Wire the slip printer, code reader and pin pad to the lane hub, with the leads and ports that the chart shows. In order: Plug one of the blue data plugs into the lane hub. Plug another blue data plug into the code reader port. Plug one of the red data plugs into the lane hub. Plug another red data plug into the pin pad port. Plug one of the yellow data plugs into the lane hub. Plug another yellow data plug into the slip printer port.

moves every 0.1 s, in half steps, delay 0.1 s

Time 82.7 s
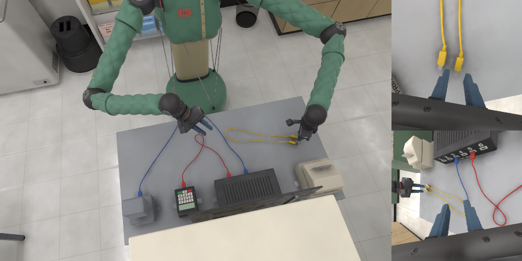C565 R504760370566572479426555461027e365776429 L614805379500600500531500595028e660756498

L496522502
L496510502500502500500
hold
hold
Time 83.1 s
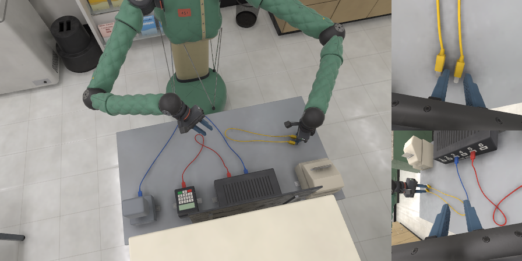C565 R504760370566572479426555461027e365776429 L613809380500600500532500595028e659758498

L499494502500500500472
hold
hold
hold
hold
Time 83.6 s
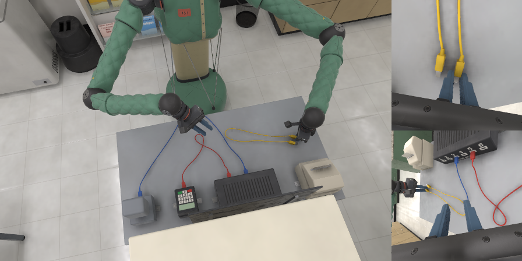C565 R504760370566572479426555461027e365776429 L613809380500600500532500595012e659758498

R500496503 L497486503
R505496507501498498500 L495472503
R511494512503498497500 L479456501495502503500
R517492514503498497500 L457448498490506509500
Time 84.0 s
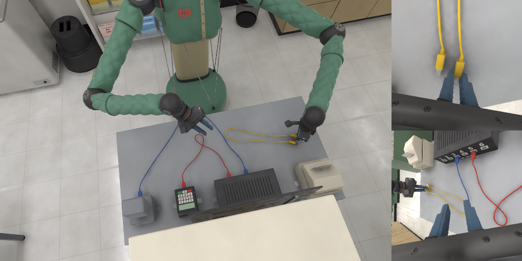C565 R504760370566572479427556461027e365777429 L613807380500600500532500595012e659757498

R526490519504496495500 L430448499486510517500
R533488522505496494504 L410454498482512522500e494506492
R538486526505496494500 L402458496478514523500
R543486530506494492500 L400454495477514525500
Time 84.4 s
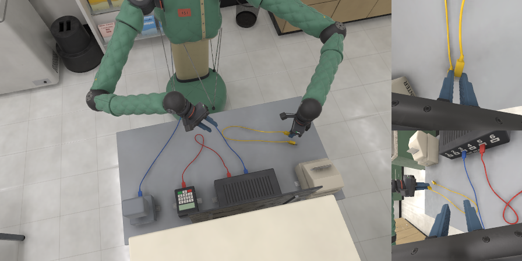C565 R510759374569570483430559461027e369778427 L599797379489599490538514592012e660756498

R547488531508494491500 L400454498478514526500
R547492528506494492500 L400454498480514525500
R546502523505494494500 L398454498480514525500
R542514512505496494500 L398454498477514525500
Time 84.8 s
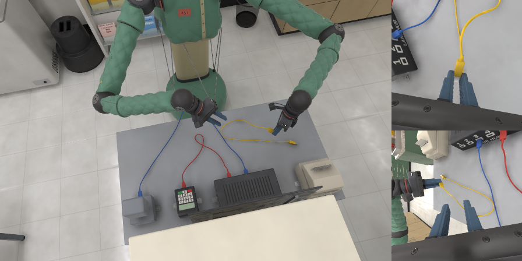C565 R521757380573567490435565461028e377780425 L578787378469592476543536583012e659759498

R537522505504496495500 L400452498477514525500
R532524503503498497500 L399452499478514526500
R524518502 L409454500481512523500
R517514501501498498500 L419460500482510519500
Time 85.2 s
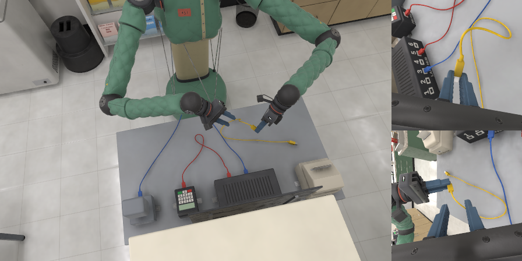C565 R530762381576565494438568461031e384784424 L556777377450580466542556571012e655765495

R510508500 L441470503486508514500
R507504501 L463482503492506509500
L483490502496502505500
hold
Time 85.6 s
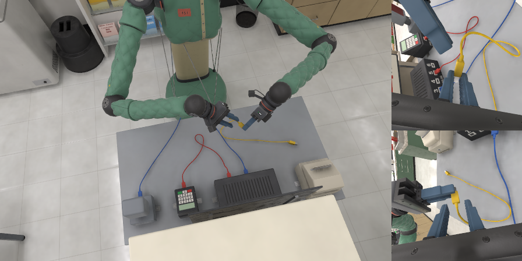C565 R533764381576565495439569461031e386786424 L543771377440570462540568562012e652769492

hold
hold
hold
R503502503501500498500
R510508503
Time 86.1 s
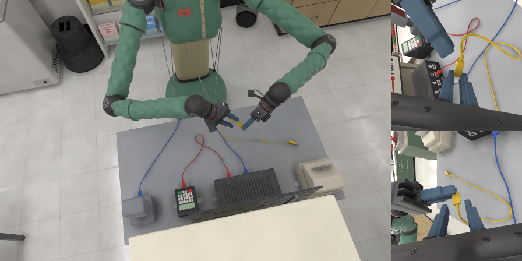C565 R533764381576565495439569461031e387786424 L542771377439570462539568562012e652769492

R517512501500500497500
R520514501
R517514501
R512510502
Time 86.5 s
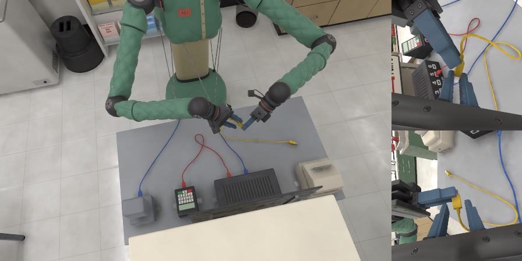C565 R538768381577564496440570462031e389788425 L542771377439570462539568562012e652769492

R504504501
hold
hold
R497496503500500500469
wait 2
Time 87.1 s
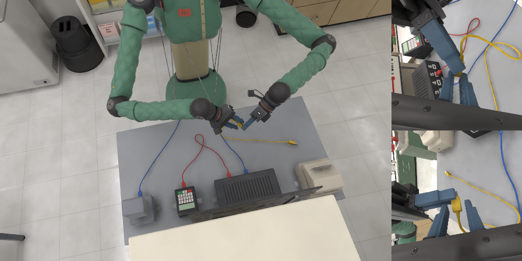C565 R539769381577564495440570462031e391789425 L542771377439570462539568562012e652769492

hold
hold
hold
L497496503500500500516
hold
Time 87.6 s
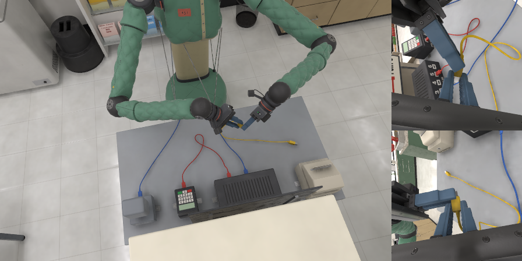C565 R539769381577564495440570462016e391789425 L542771377439570462539568562012e652769492

hold
L497496500
L499496502
L505488507
L515478513
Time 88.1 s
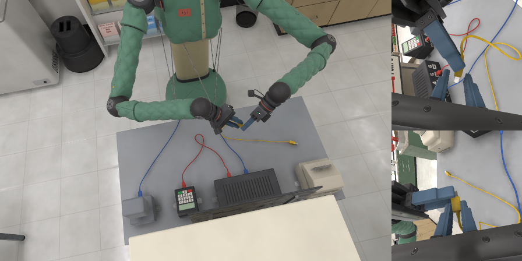C565 R539769381577564495440570462016e391789425 L542771377439569462539568562028e652769492

L536466519503498500500
R499498502 L557464519507496498500
R501500496499502502500 L580486507516490493500
R503506490495504506500 L593514491525484489500e514474509
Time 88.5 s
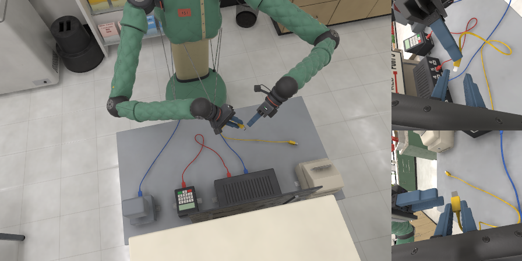C565 R539769381577564495440570462016e391789425 L551765380440571462538566564028e656765497

R509516479488510511500 L597528484529480487500e509474502
R514522467484514516500 L598530482529480487500
R516524462482516519500 L598530485529480487500
R519528458479516522500 L598530485529480487500
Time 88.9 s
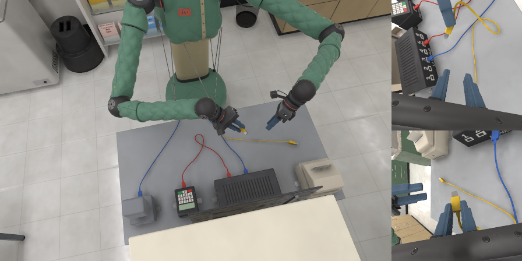C565 R542773376571569486432562461016e394786422 L572771377451582471533549581028e659759499

R520530457478518523500 L600528487530480486500
R519526458479518522500 L597526487528480485500
R517526457479518522500 L598526485527480486500
R517526457479518522500 L595526486529482487500
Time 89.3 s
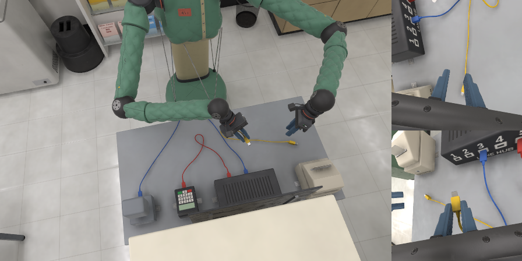C565 R547780366556576467418544463016e402781418 L595778374463591484523526594028e660755498

R519528456478518523500 L591524487527482486500
R520528457478518523500 L580520488523482488500
R518528460479518522500 L558514493518488491500
R515532457478518521500 L534506497511492493500
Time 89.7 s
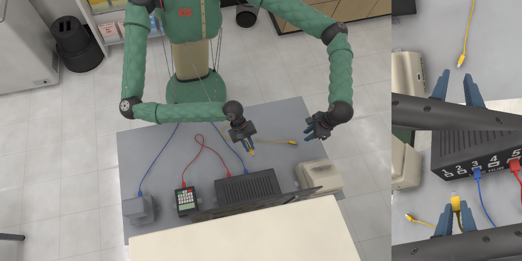C565 R551787356537577448408523469016e412776415 L615784370472596498511505599028e658752494

R510540459481516520500 L511500499
R505544463482514519500e554494495 L502498501
R502534473487512513500e539486494
R498522483491508508500e528486495
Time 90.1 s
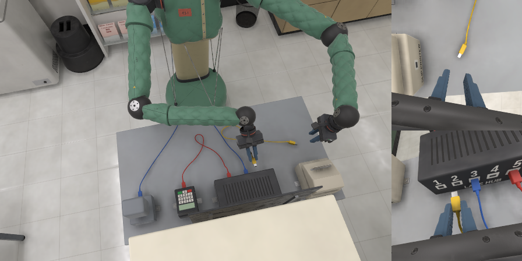C565 R554796347518573434402505478016e422774413 L620786370474597502508500600028e657751493

R498510493e520494498
hold
hold
hold
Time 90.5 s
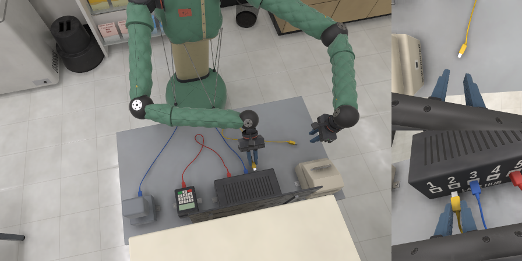C565 R555800344513571430402500482016e424772413 L620786370474597502508500600028e657751493

hold
R498498493497500500500
R497498485496500499500
R497496485
R499496486498500499500
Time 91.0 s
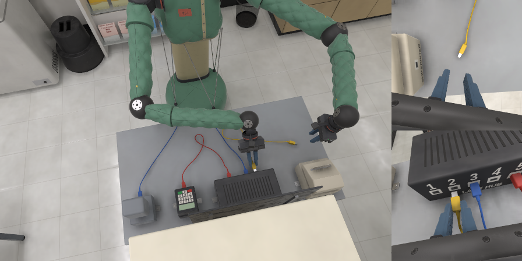C565 R555800343513570429402500482016e425772413 L620786370474597502508500600028e657751493

R500496487
R500496490
R500498487
R500498484
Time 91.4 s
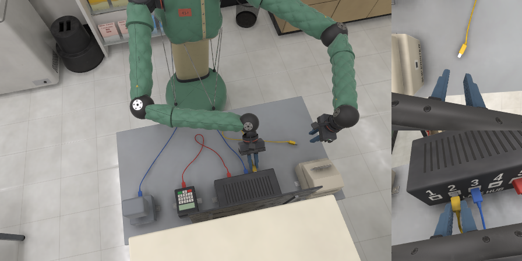C565 R555800340513569429402501482016e425771412 L620786370474597502508500600028e657751493

R500498484
R501498483
R500498487
hold
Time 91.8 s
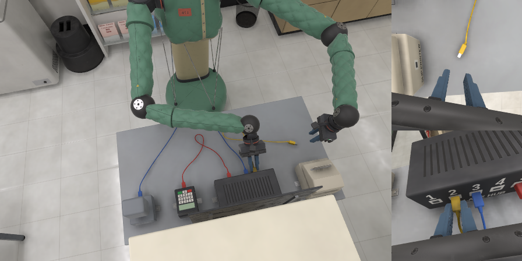C565 R555800338513570430402500482016e427771412 L620786370474597502508500600028e657751492

R498498493
R497498497
R497498500
R497498503
hold
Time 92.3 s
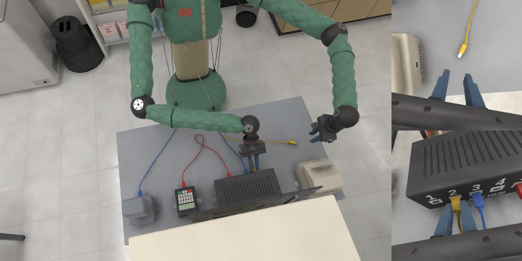C565 R555800338514569429402501482016e426771412 L620786370474597502508500600028e657751492

hold
R497498503500500500511
hold
hold
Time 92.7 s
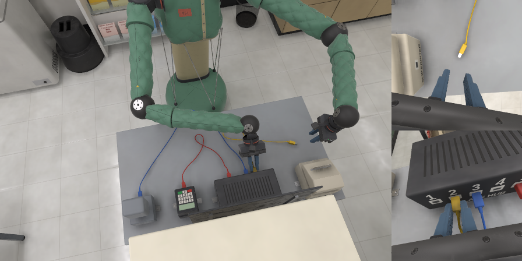C565 R555800338514569429402501482016e426771412 L620786370474597502508500600028e657751493

hold
R496492505 L496496502
R495486512 L492500504500504497500
R493476520 L482506506498506490500
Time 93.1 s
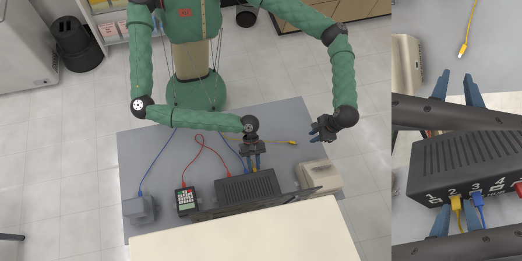C565 R555800339514569429402501482027e426771412 L620786370475597502508500600028e657751493

R492466532501498498500 L472512508497510485500
R490454544504494495500 L463518511497514479500
R488446552509490489500 L457522511496516476500
R486444551513488487500 L464530509498514477500
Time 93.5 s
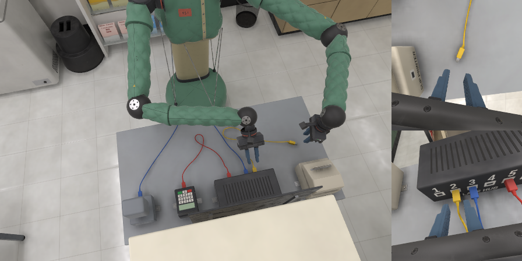C565 R553792346518570431402504479027e422770412 L614790371487599501517501599028e657751492

R487452544515488489500 L479538506497512482500
R493460536512490489500 L489540504497508487500
R496476523506494492500 L497528503499504494500
R497486513 L497516503500502497500
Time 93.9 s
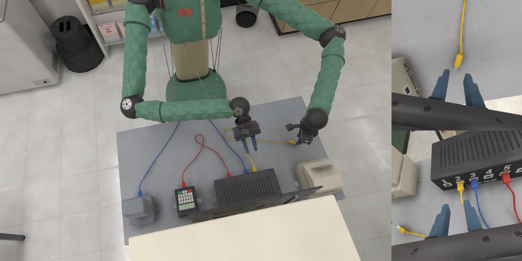C565 R552783355529574439405514472027e415769412 L610798372499600501524500597028e656753491

R498492506503498500500
L496496502
hold
hold
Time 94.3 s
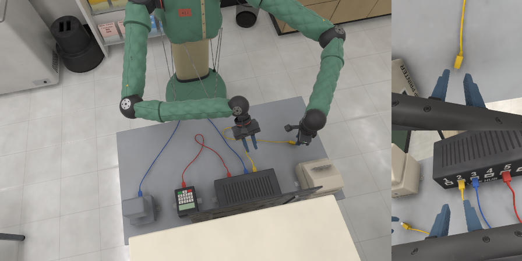C565 R551782356530575441405515471027e414769412 L610800372500600500525500597028e656754490

hold
L497506500500502500500
L497516500500506500500
L499526502500508500500
L499530502498508499500
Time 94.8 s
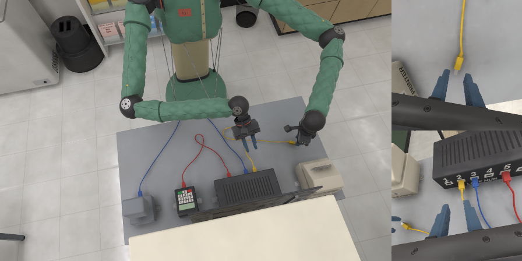C565 R551782356530575441405515471027e414769412 L610802372500600500527500596028e655755490

L499528502498508499500
L499520502500506500500
L499510502
hold
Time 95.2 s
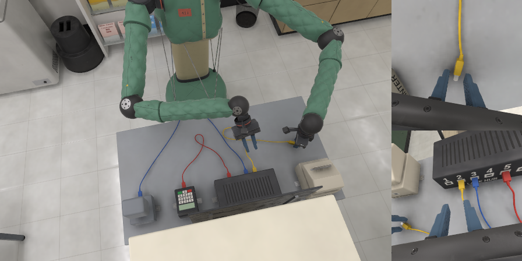C565 R551782356530575441405515471027e414769412 L610809372500600500532500595028e655757491

hold
L497496500500500500472
hold
hold
hold
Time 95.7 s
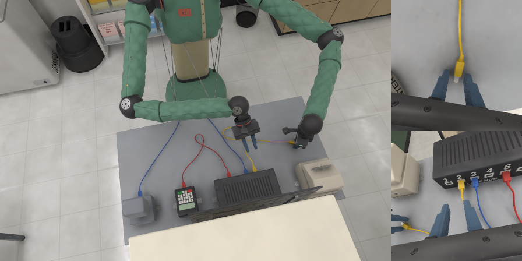C565 R551782356530575441405515471027e414769412 L610809372500600500533500595028e655757491

hold
hold
R499496504 L497490503
R502494507501498498500 L497478503
R510492513504496495500 L496466502496502502500
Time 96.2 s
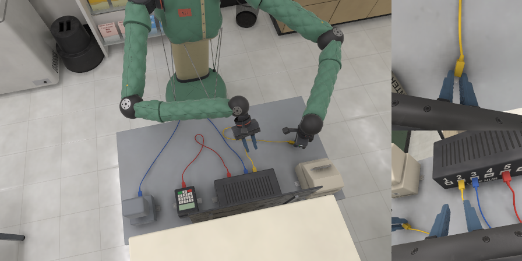C565 R552782356530575441405515471027e414769412 L610809372500600500533500595012e655757491

R516488521506494492500 L493458502493504505500
R524484528508492491500 L491460505490506512500
R532480534510490488500 L485468506483510520500
R536478541514488486504e520508501 L485476506478512523500
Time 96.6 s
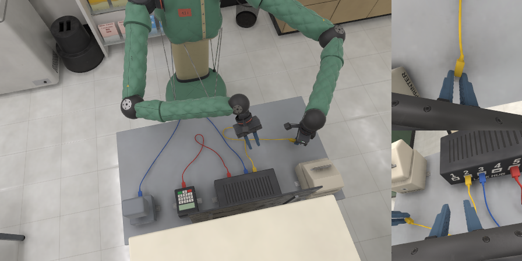C565 R554780359535575444407520468027e415770412 L609802372497600497534504594012e657755493

R538478542514486486500 L482476506476512522500
R536478541514486486500 L482476506478510523500
R538476542516486484500 L479476506478512523500
R538476542514486486500 L479476506478512523500e510516529
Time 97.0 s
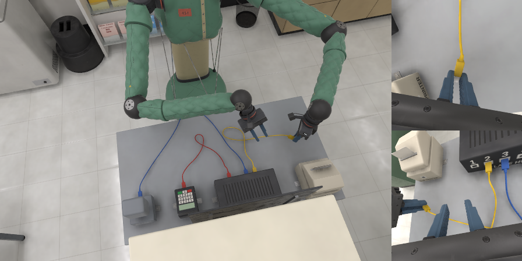C565 R564776369549576458414534462031e419772413 L605797373477595480540527587012e662757502

R538478542514486486500 L482476506478512523500e510514529
R541480539514486486500 L484476507477512525500
R543490536514486486500 L481474507475512524500
R545502527514486486500 L481474507476512522500
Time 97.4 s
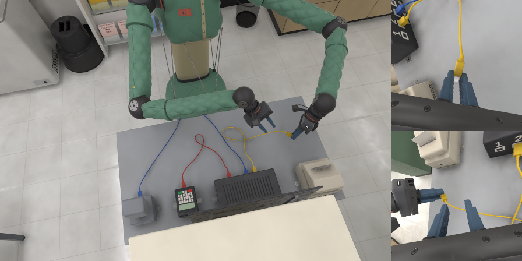C565 R573772377561574472423547458031e424775414 L602792374459585468541549577012e665760511

R544514519513488487500 L481474507478512523500
R541520510510490488500 L484474507479510522500
R533520504508492491500 L486476507481510520500
R523516504505494494500 L486480507484508516500
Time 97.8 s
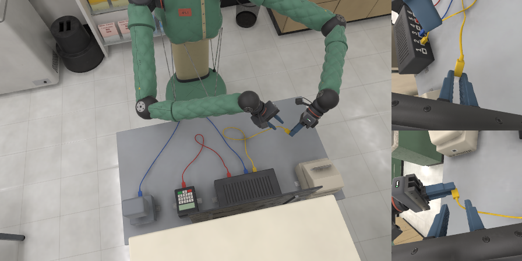C565 R584775381569570485432558456031e430781416 L598787376443571459537567564012e667763519

R516510503 L491486505488506511500
R506504499501498498500 L493490505
L495494503499502502500
R497496503
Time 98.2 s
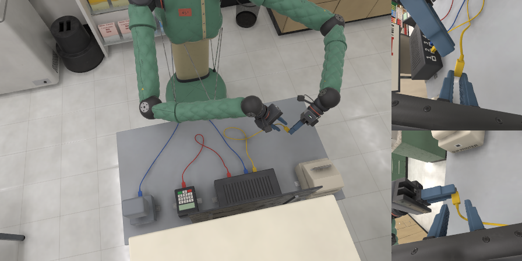C565 R588778381572569489435561456031e433783417 L597785376435562456534576556012e667766522

hold
hold
hold
R504502501
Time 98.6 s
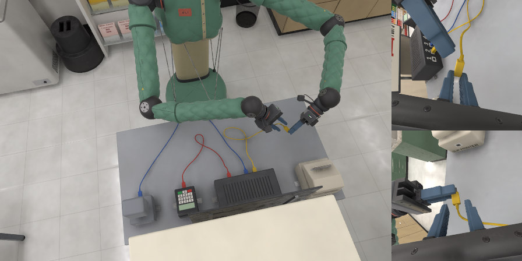C565 R588778381572569490435561456031e433783417 L597785376435562456534576556012e667766522

R510506500500502497500 L499496502
R516512500
R518516500501500498500
R516514500
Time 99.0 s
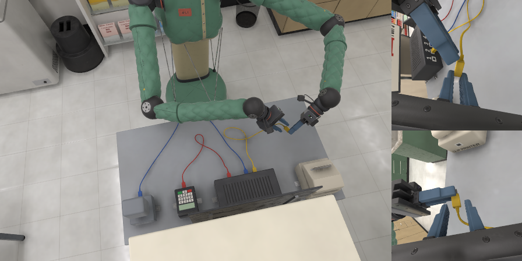C565 R591780381572568489435562456031e435784418 L597785376435562456534576556012e667766522

R512510502
R504502501
hold
R497496500498500499469
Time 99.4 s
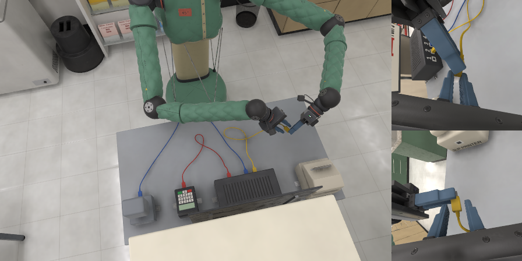C565 R593783381573568490435563456031e438785419 L597785376435562456534576556012e667766522

hold
R499496502500500500500
hold
L497496503500500500516
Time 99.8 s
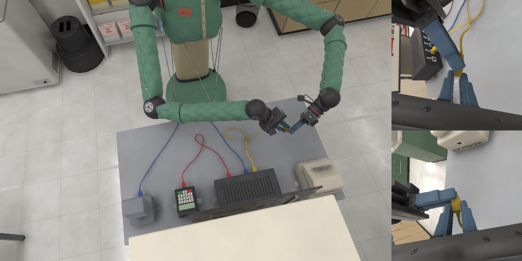C565 R593783381573568490436563456016e438785419 L597785376435562456534576556012e667766522

hold
hold
hold
L499496502
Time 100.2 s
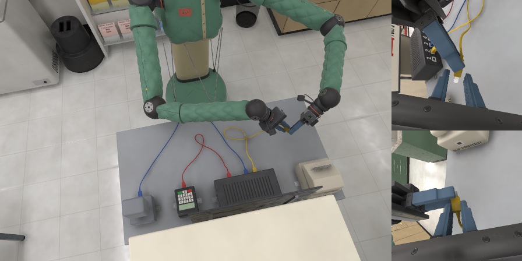C565 R593783381573568490435563456016e438785419 L597785376435562456534576556028e667766522

L505490507
L517480514
R497496503 L535466524500498500500
L551458532503494503500
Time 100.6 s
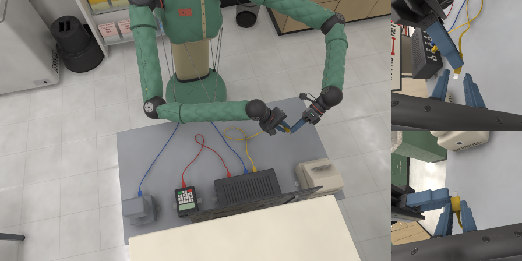C565 R594783381573568490435563456016e438785419 L600782378435562456534576556028e668765523

R503498500497502503500 L570462532508484509500
R509502492495506506500 L581472528513476513500
R521506484488512511500 L585480523514474514500
R529508477484516516500 L585484523515472513500e513476537
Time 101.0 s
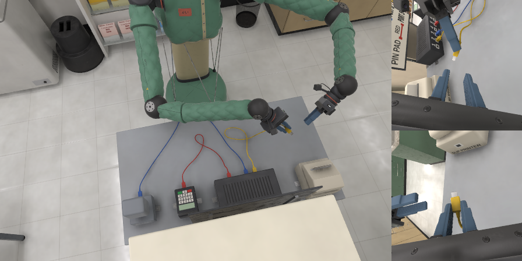C565 R595784379570570485432559457016e439784418 L616776385437560452520573565028e672759534

R536508473481518520500 L586482525517472514500e512476536
R539510472479520522500 L585480526516472516500e510476532
R538510469479520522500 L585482526514472514500e508480530
R538510469478520523500 L588480526514472514500
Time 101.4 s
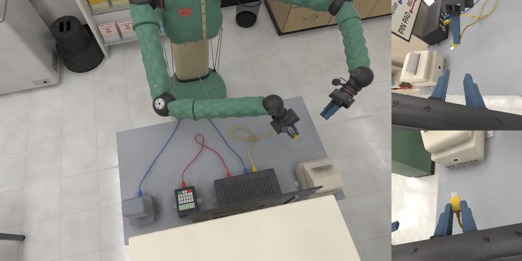C565 R604787373555576466418542460016e451776417 L635773390441559446497566575028e676752545

R538508469476522522500 L586482525516472516500
R538508469476522522500 L583482525515472513500
R537512471479520522500e596450520 L577484523514474512500
R533516470479520522500e594430518 L569484521512476510500
